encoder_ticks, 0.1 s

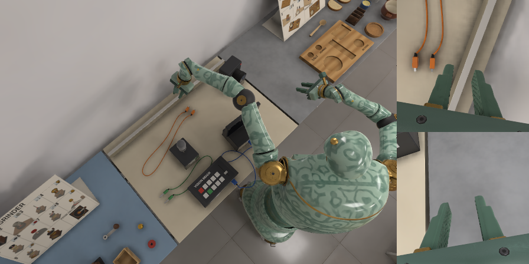R joints 80 26 -66 107 -150 76 8, 584 13 971, 53 54 -65, 72 -70 1, 33. L joints 125 17 110 51 -115 -86 -69, 498 669 1023, -12 32 -94, 59 79 20, 26. Torso joints 245. Base. Camera -100 491 2129, 33 5 -94, 4 -100 -4
2959,2349,1296,3264,338,2912,2139,33,3471,2240,3299,2624,741,1075,1263,26,245,0,0,2048

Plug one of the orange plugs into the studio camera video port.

2959,2349,1296,3265,338,2913,2140,33,3436,2212,3343,2672,737,1089,1278,26,245,0,0,2048
